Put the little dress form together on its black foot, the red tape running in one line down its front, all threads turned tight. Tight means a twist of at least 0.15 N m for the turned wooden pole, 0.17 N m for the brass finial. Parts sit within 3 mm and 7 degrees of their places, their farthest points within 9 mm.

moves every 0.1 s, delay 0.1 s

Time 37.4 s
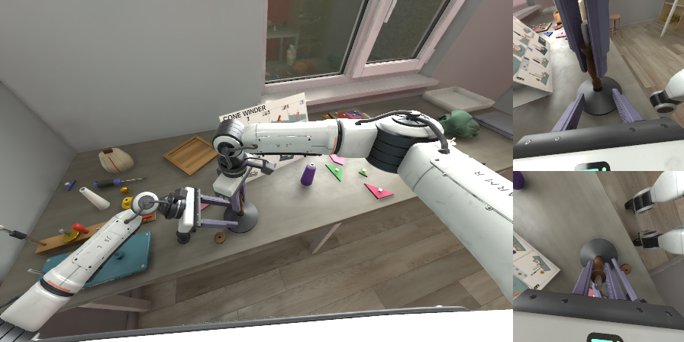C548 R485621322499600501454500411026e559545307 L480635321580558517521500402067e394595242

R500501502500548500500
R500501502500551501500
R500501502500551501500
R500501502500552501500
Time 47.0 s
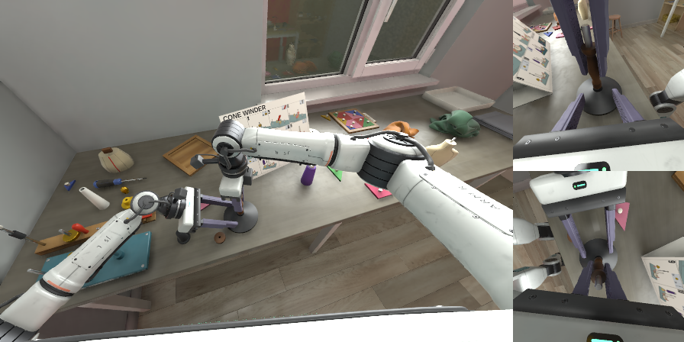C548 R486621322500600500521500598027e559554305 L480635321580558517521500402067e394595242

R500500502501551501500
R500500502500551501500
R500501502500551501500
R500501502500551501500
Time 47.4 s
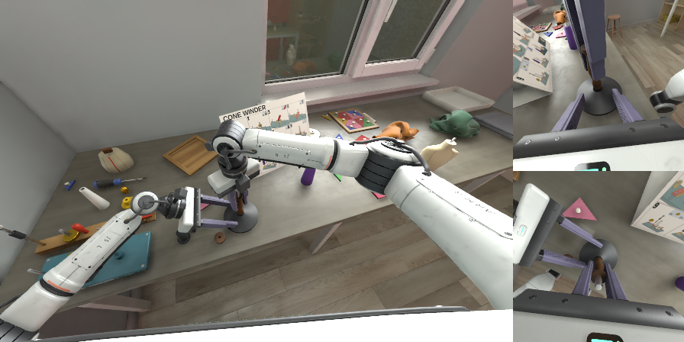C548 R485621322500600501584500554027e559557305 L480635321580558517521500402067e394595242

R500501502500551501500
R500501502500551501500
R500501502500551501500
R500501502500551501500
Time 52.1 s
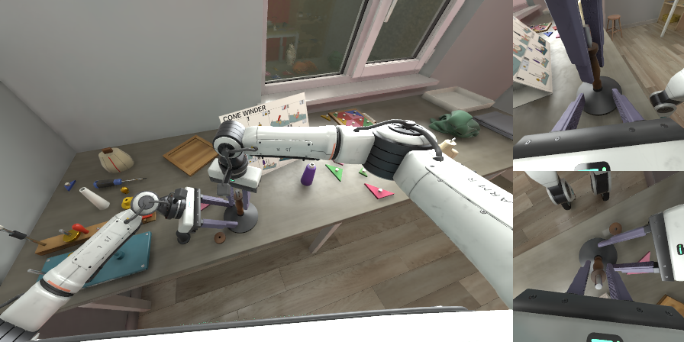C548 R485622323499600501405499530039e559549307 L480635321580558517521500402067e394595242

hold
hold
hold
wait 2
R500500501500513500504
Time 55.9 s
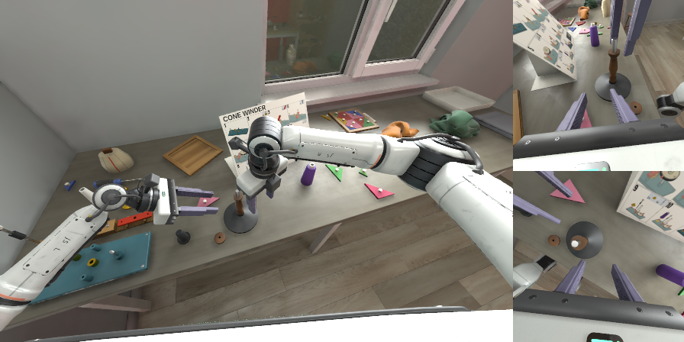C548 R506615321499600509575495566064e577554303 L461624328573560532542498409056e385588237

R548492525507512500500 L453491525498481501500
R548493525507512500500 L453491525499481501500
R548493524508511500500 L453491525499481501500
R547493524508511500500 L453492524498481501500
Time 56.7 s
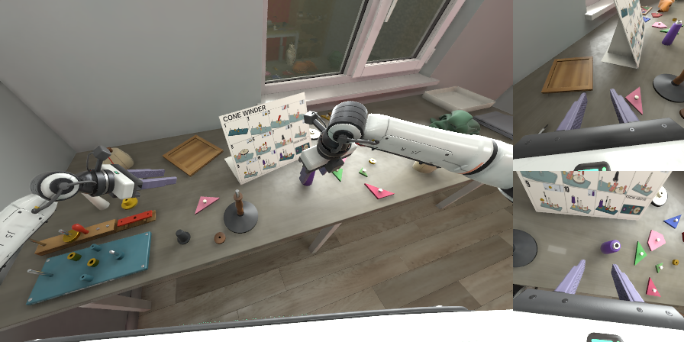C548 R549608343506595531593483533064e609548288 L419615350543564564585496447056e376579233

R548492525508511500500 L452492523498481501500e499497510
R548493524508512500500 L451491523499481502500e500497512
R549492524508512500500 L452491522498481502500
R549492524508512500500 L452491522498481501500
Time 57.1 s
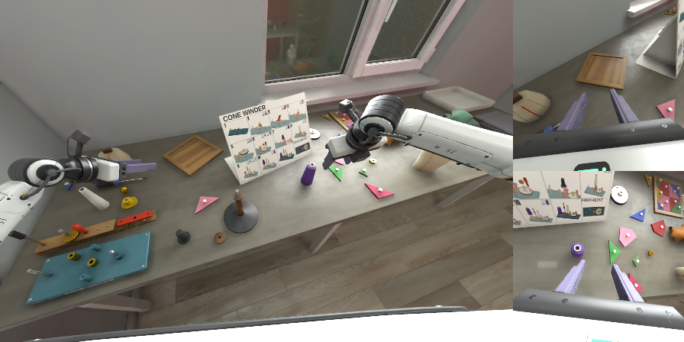C548 R573604355513590542598481511064e620545277 L395611361519567571597496478056e376577239

R549492524508512500500 L452491522499481501500
R549492523508511500500 L452491521499481502500
R550492520508511500500 L452491520498481502500
R551492517508512500500 L452491520498481502500
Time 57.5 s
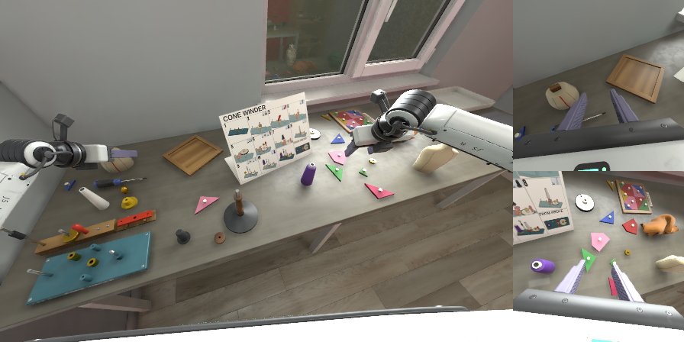C548 R592601364520585548598481494064e624544272 L377607370500569572600497503056e378576246

R552492513508512500500 L452492521498481501500
R552491510508512500500 L452493521499481501500
R553491508509512500500 L456496520499484502500
R554492506508511500500 L462501518499488502500
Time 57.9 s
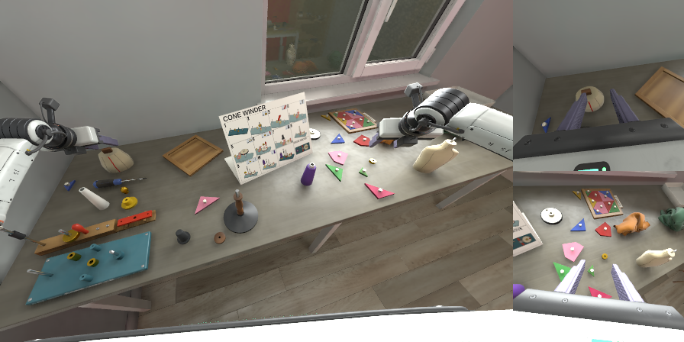C548 R618597369530578555594484471064e628543264 L353604380477571567594499533056e383571263

R554492504508511500500 L476507513500493501500
R553491504508512500500e506493488 L490510507
R553492503508512500500
R554491504508512500500 L500502501500500501500
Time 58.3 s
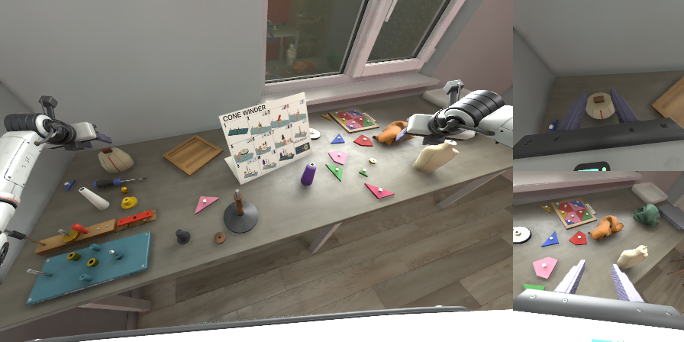C548 R640593371538573557589488455064e630541260 L346606384473571565592500539056e386568268

R554492503508512500500
R554492503508511500500
R553492504508511499500 L500500500
R551494504507511499500
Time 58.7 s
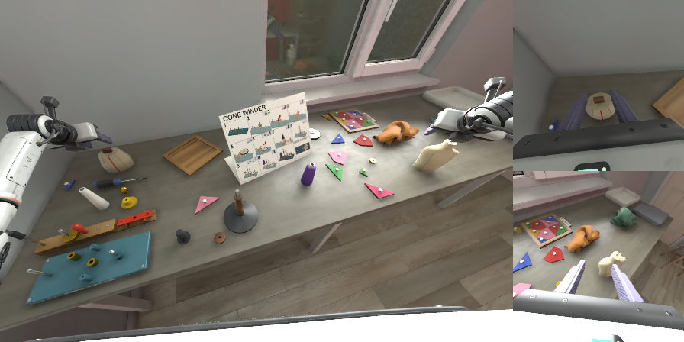C548 R664590372548566558579495439064e631541258 L346606384472571565592500539056e386568268

R543499505506508500500
R533504506504505500500
R520507505
R508508504501501499500
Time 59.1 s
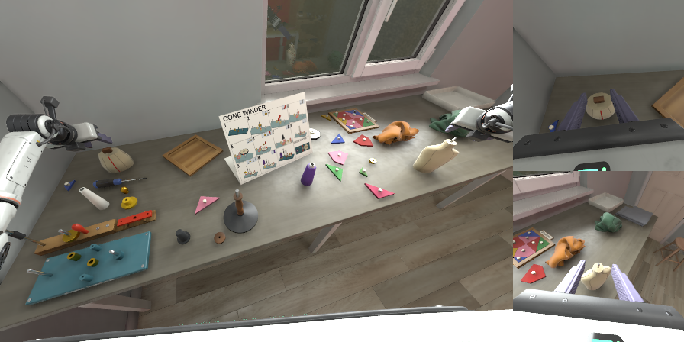C548 R681590374555562557572500431064e629543262 L346606384472571565592500539056e386568268

R502505502
hold
R500500500
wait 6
L499503501
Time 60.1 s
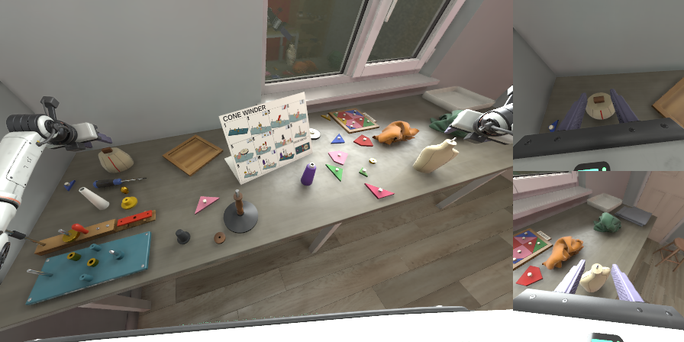C548 R683592375555561557572500430064e628544264 L346606384472571565592500539056e386568268

L498508502
L497515504
L497520506
L497518505
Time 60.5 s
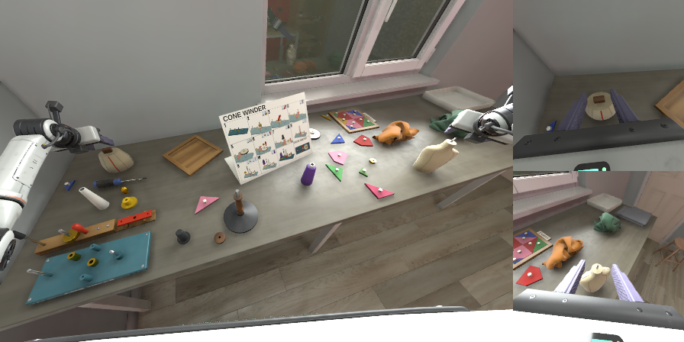C548 R683592375555561557572500430064e628544264 L345612385472571565592500539056e388568271

L498514504
L498508502
L499504501
L500502501
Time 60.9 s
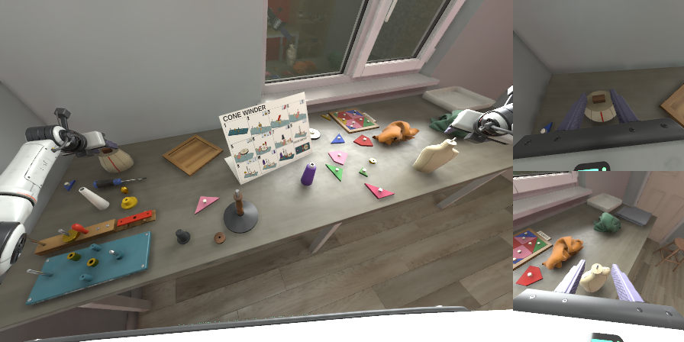C548 R683592375555561557572500430064e628544264 L344617387472571565592500539056e390568272

hold
hold
L500500500500500500460
L500500500500500500460
L500500500500500500460
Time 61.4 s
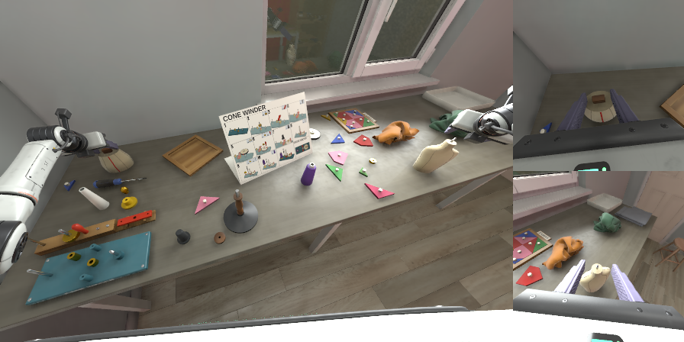C548 R683592375555561557572500430064e628544264 L344617387472571565592500539056e390568273

L500500500500500500460
L500500500500500500490
L500500500500500500490
L500500500500500500490
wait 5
L500492500
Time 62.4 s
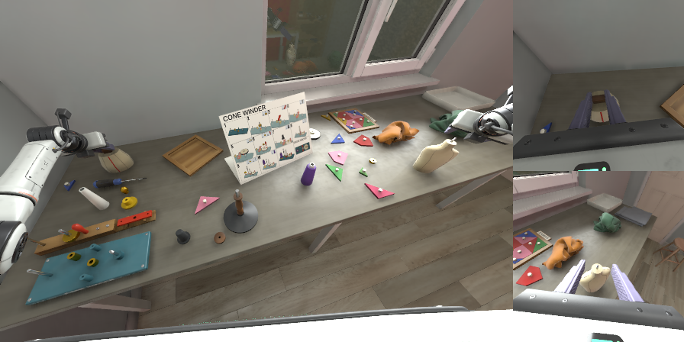C548 R683592375555561557572500430064e628544264 L344617387472571565592500539029e390568273

L503483499500501500500
L513471495501504500500
L526466490501508500500e488507481
L538471485500513500500
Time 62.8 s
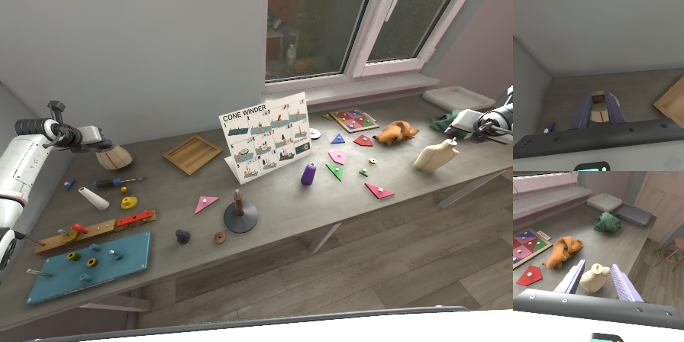C548 R683592375555561557572499430064e628544264 L349608385475571566594500535029e387568270

R500500500 L546478482500517500500
L550483481500518499500
L551485480500519499500
L552486480500519500500
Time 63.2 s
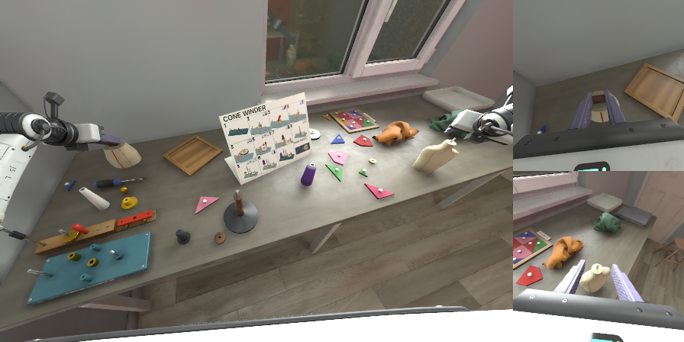C548 R683592375555561557572499430064e628544264 L372599376495571570600500508029e380572256

L552486480500519500500
L552486479500519499500
L551485479500519499500
L551485479500519500500e497501493
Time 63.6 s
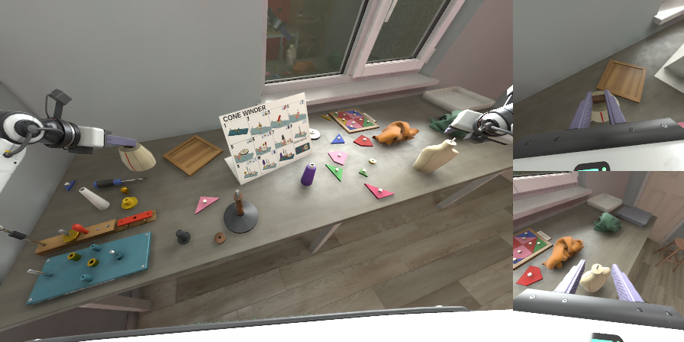C548 R683592375555561557572500430064e628544264 L391594368512571569599500483029e377572251

L552485478501519500500
L553486478500519499500
L551485478500518499500
L551485478500519500500
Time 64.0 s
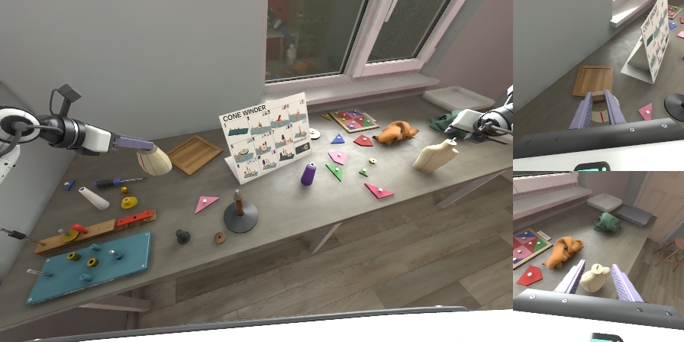C548 R683592375555561557572500430064e628544264 L414587358531571563590500456029e376572249

L551486478500519500500
L551486478501519499500
L551486477501519499500e509504513
L550485477500518500500
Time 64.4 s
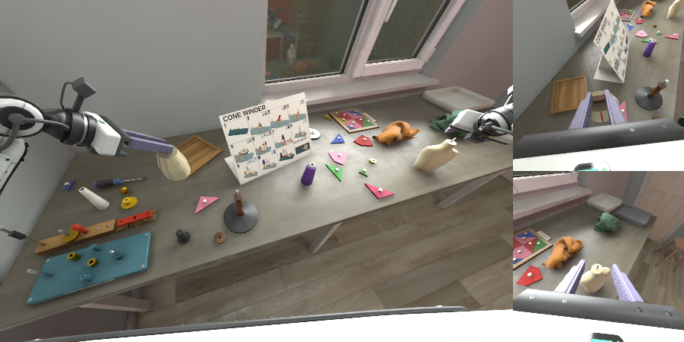C548 R683592375555561557572499430064e628544264 L436582348547571552574500433029e377571252

L550485477500518500500
L549486476500518499500
L549486476500518499500
L549486477500518500500
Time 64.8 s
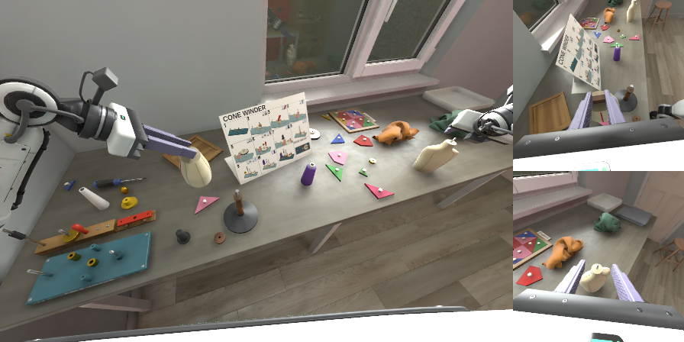C548 R683592375555561557572499430064e628544264 L458576337560571537553500415029e383572261

L549486477500518500500
L548489476500517499500
L545494478500515499500e524504521
L533503484500510499500
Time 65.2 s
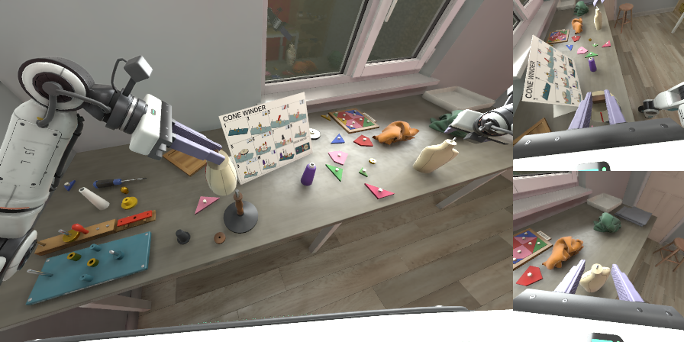C548 R683592375555561557572499430064e628544264 L480571327567571520528500404029e391571272

L520511490
L508510495500501500500
L502505499
L500502501
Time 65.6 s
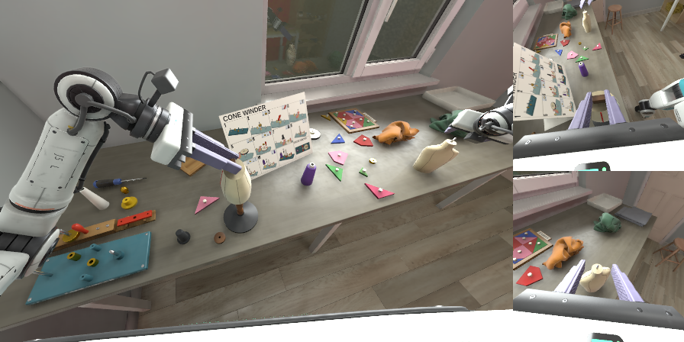C548 R683592375555561557572500430064e628544264 L488574323569571516522500402029e397574275

L500501500
hold
L499500500
hold
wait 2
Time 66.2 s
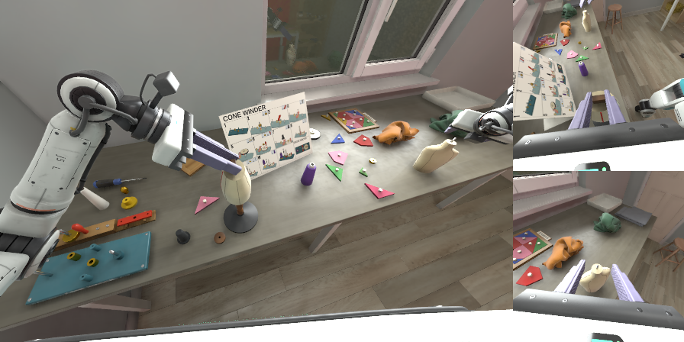C548 R683592375555561557572500430064e628544264 L488575323569571516522500402029e397574274

L500502499
L500504498
L500503498
L500502499
L500503500
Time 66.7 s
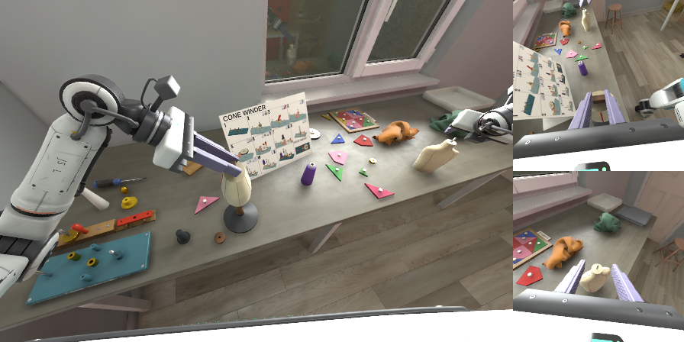C548 R683592375555561557572500430064e628544264 L488576322569571516522500402029e396575274

L500505500
L500506500
L500508500
L500506500
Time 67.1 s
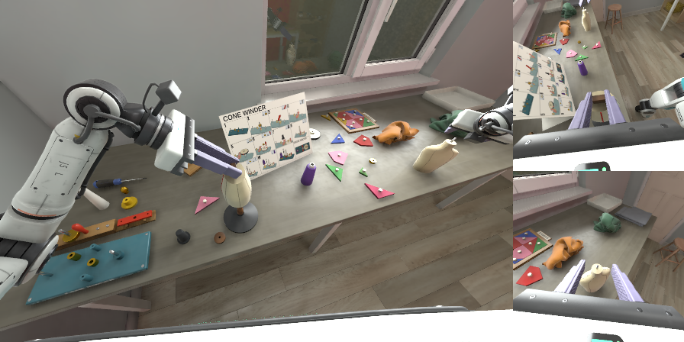C548 R683592375555561557572500430064e628544264 L488578322569571516522500402029e396576273

L500504500
hold
hold
hold
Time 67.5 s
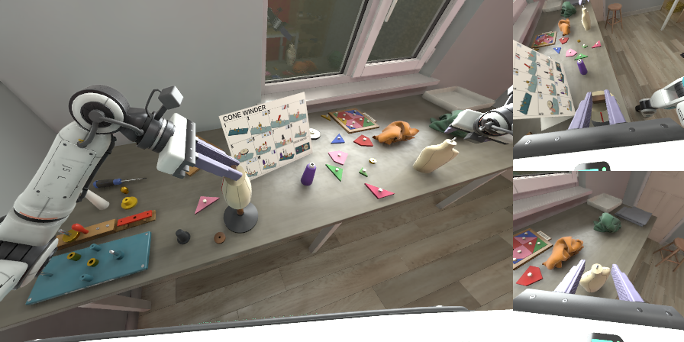C548 R683592375555561557572500430064e628544264 L488580322569571516522500402029e396576272

L500502500
L500503500
L500506500
L500508500
L500509500
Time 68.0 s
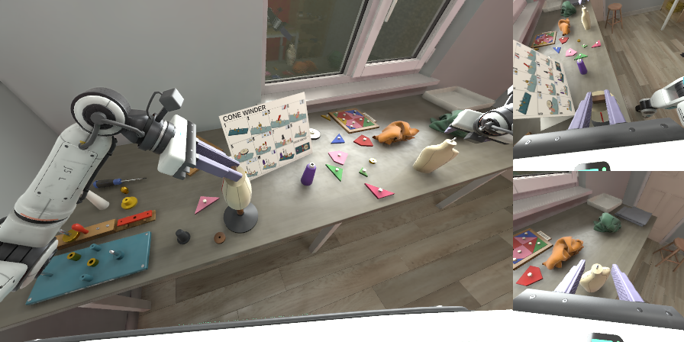C548 R683592375555561557572500430064e628544264 L488581322569571516522500402029e396577271

L500509500
L500507500
L500505500
hold
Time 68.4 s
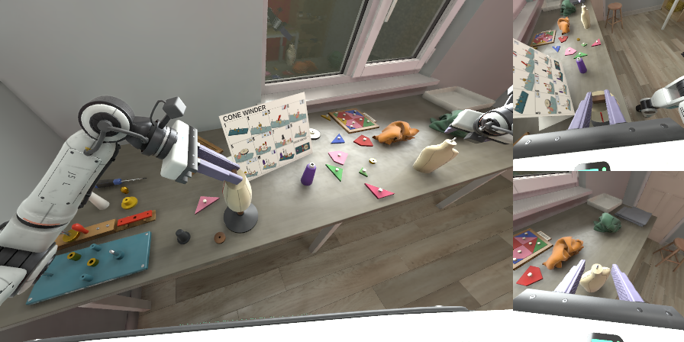C548 R683592375555561557572500430064e628544264 L488583322569571516522500402029e395578270

hold
L500503500
L500501500500500500516
L500500500
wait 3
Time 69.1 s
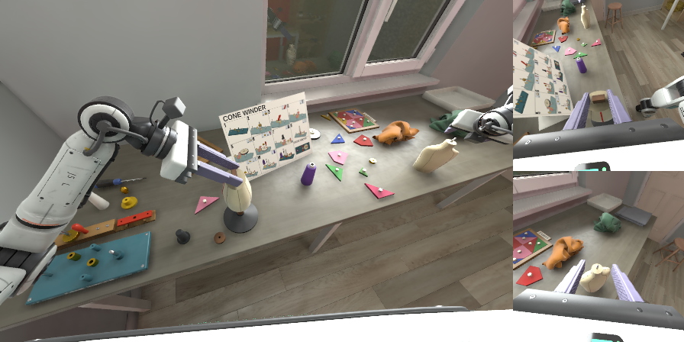C548 R683592375555561557572500430064e628544264 L488584322569571516522500402045e395578270

hold
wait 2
L498494499
L495489498500500500515
L489487494500500499500
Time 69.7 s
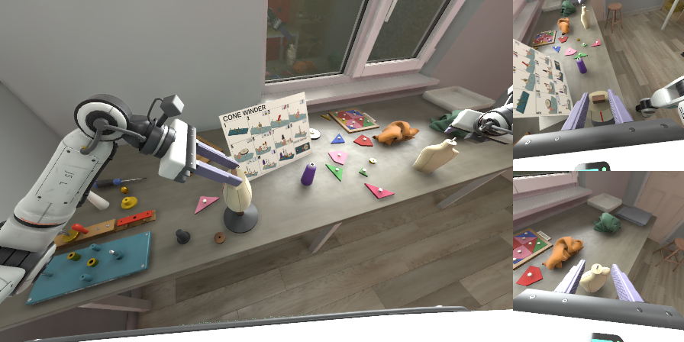C548 R683592375555561557572500430064e628544264 L486581322569571516522500402045e395577270

L484490489500499498500
L482511485501496497500
L483533482502494495500e479520447
L484544481502493494500e481521435
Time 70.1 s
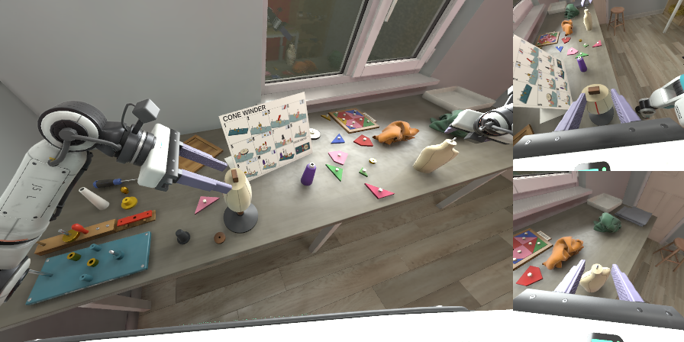C548 R683592375555561557572500430064e628544264 L480583317571568520526501403060e389578263

L484545482502493494500e483514433
L485545482502493494500
L485545482502493494500
L485546482502493494500
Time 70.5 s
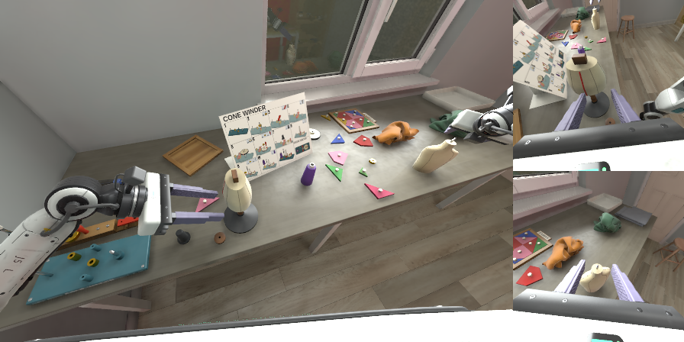C548 R683592375555561557572500430064e628544264 L472605308575559531538501407060e380585227

L486546482502494495500
L489542485501495496500
L493537490500496497500
L498526496
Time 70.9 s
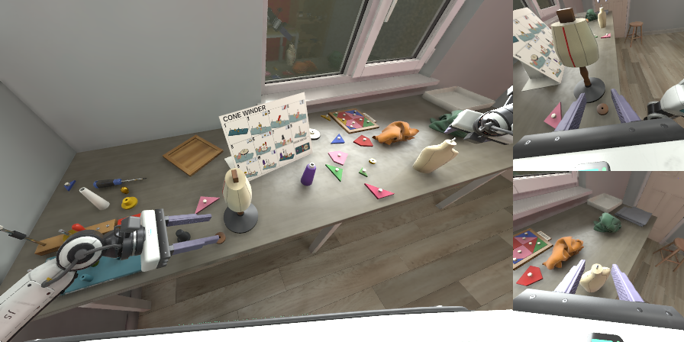C548 R683592375555561557572500430064e628544264 L467622302576553538545500411060e380584212

L502516499500499500500
L502508500
hold
hold
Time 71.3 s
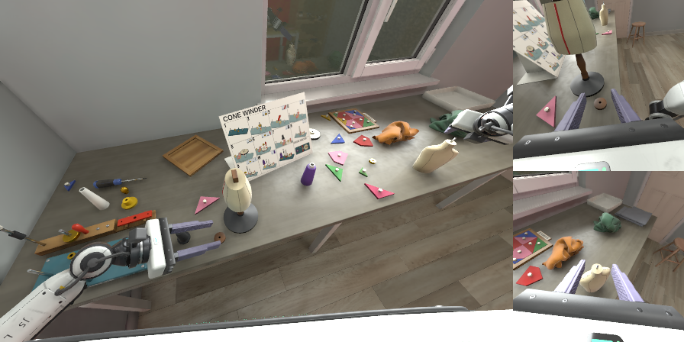C548 R683592375555561557572500430064e628544264 L468628302576552539546500411060e383586208

hold
R501505501
R503510503500500501500
R506519507
R508525509
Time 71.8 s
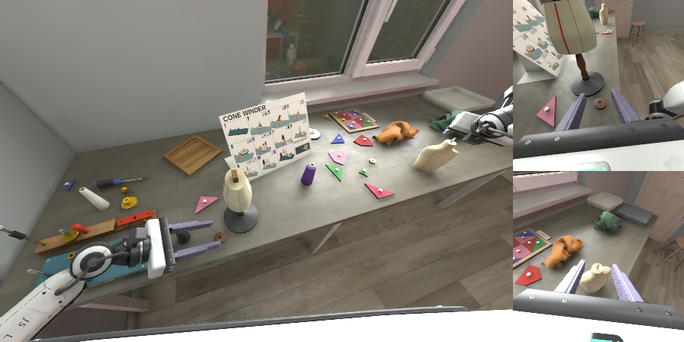C548 R684596377555561557572500430064e627546267 L468628302576553539546500411060e383586209

R508525509
R507519507500500500500
R504511504
R502506502
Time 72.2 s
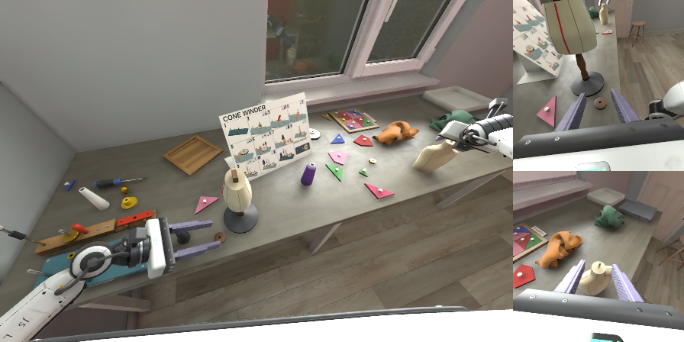C548 R687605379555562557572500431064e622549272 L468628301576553539546500411060e383585208

hold
hold
R500500500500500500460
R501500500500500500460
R500500500500500500460
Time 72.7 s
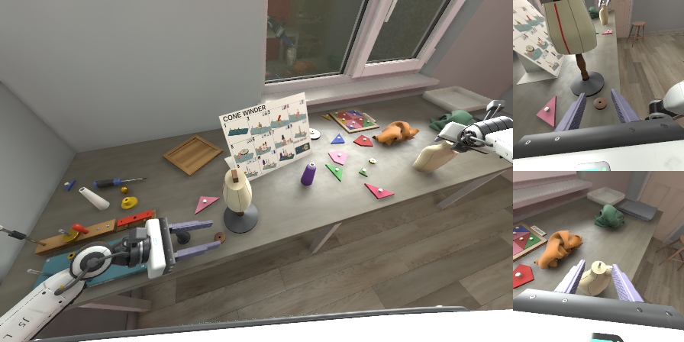C548 R687606380555562557572500431064e621550274 L468628302576553539546500411060e383585208

hold
R500500499500500500460
R500500500500500500490
R500500500500500500490
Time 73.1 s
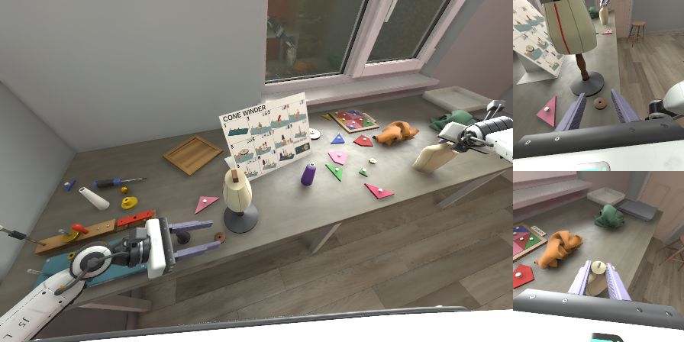C548 R687606380555561557572501431035e621550273 L468628302576553539546500411060e383585208

R500500500500500500490
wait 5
R500492500
R497483500499499500500
R486471501500496500500
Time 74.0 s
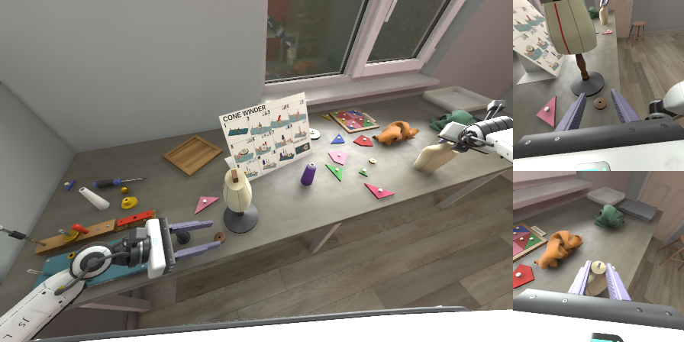C548 R687605380554562557572500431035e622550273 L468628301576553539546500411060e383585208

R472465501501493500500
R460469501501489500500
R451477502501486500500
R447483502500485500500
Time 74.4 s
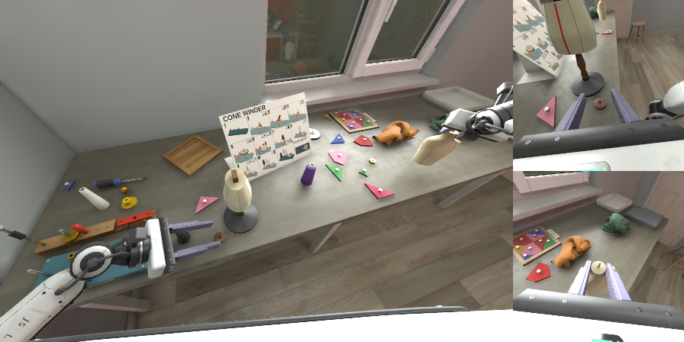C548 R676592380548562562579500438035e628545265 L468628301576553539546500411060e383585208

R445484502500485500500
R445485502500484500500e506492489
R445485502501484500500e505491490
R445484501501484501500
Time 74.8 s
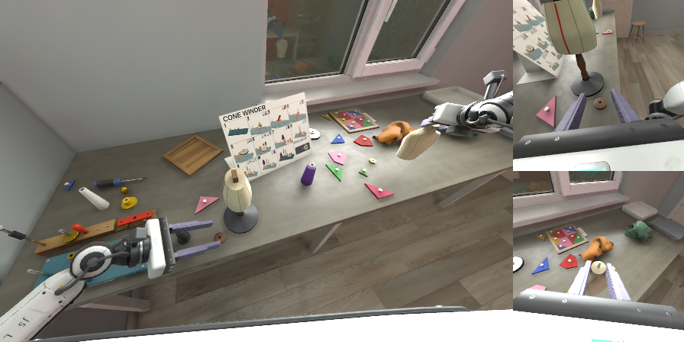C548 R652585381533562571591500458035e631541258 L468628301576553539546500411060e383586208

R444485500500484501500
R445485497500485500500
R445484494500485500500
R446483490501484500500
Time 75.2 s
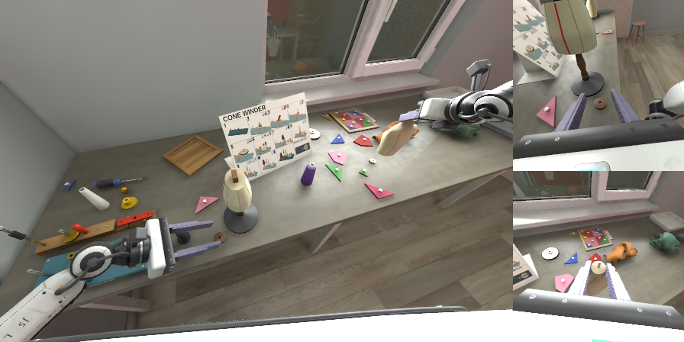C548 R625578380513562577598500483035e633539255 L468628301576553539546500411060e383585208

R447484487501484500500
R449485483500485500500
R449484481500485501500
R449484480500484501500
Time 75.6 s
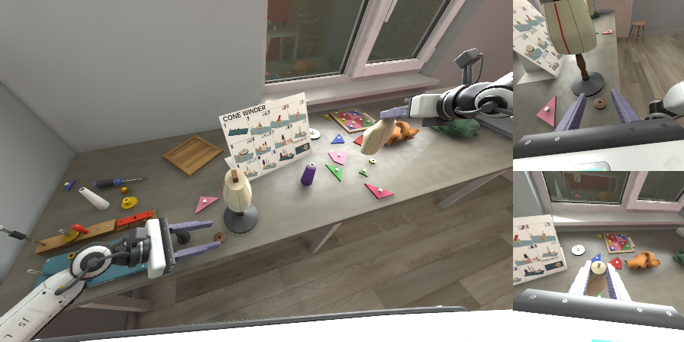C548 R605572375497562578600500503035e633538252 L468628301576553539546500411060e383585208

R449484480501484500500
R449484479501485500500
R450484479500485501500
R450484479500484501500
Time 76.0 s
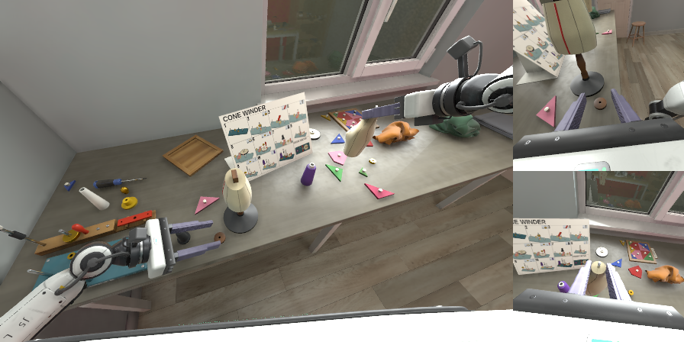C548 R582566366479562576596500526035e634537251 L468628301576553539546500411060e383585208

R450485478500484500500e499496508
R450485478501485500500
R450484478501485501500
R450485478500485501500
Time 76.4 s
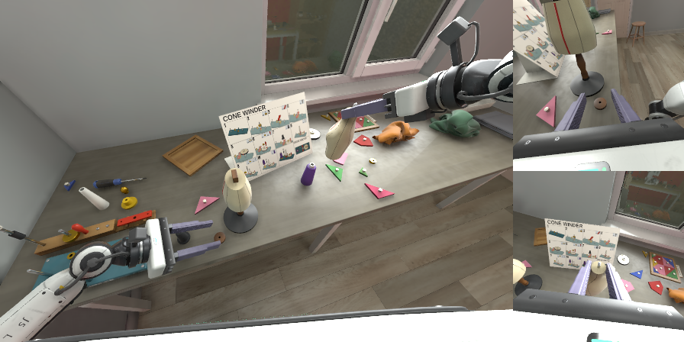C548 R560559357462562569588500548035e633535254 L468628301576553539546500411060e383585208

R450484478500485500500
R451484478500484500500
R451484478500484501500
R451485477501485501500e485496526
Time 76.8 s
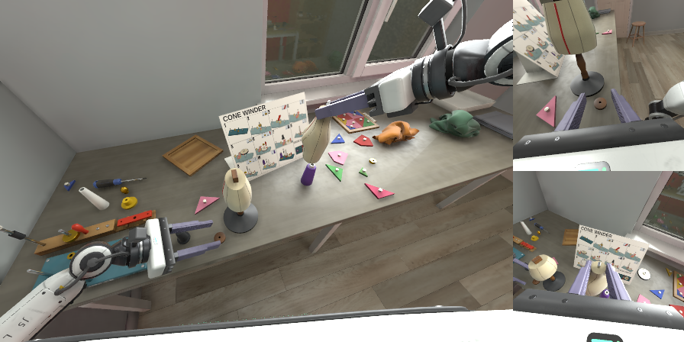C548 R538552347447562558574501568035e629536264 L468628301576553539546500411060e383585208

R451485477501485500500e484494527
R451485476500485500500
R452485477500485501500
R452485477500485501500
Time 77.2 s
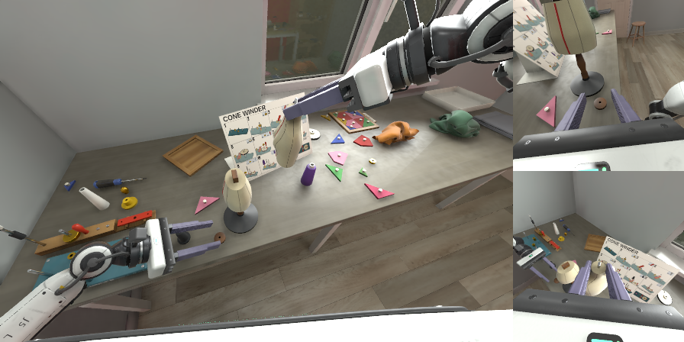C548 R516546337435562544556501583035e622534276 L468628301576553539546500411060e383586208

R452485477500485501500
R453487477501487500500
R456492478501489501500
R467502484500492501500e480498515
